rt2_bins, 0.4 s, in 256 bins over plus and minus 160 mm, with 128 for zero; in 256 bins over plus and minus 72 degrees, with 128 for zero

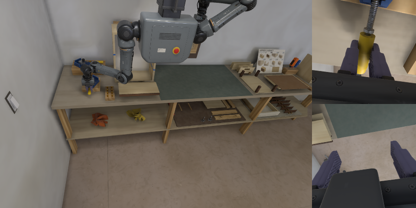R 270 -351 582, 0 0 -100, 0 -100 0, 94. L 199 539 68, 2 1 -100, -2 -100 -1, 23. Base. Camera -1044 349 1043, 70 -24 -67, -22 -97 12

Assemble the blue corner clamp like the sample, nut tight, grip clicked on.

0 128 128 128 128 128 128 0 132 128 128 128 128 128 255 128 128 128
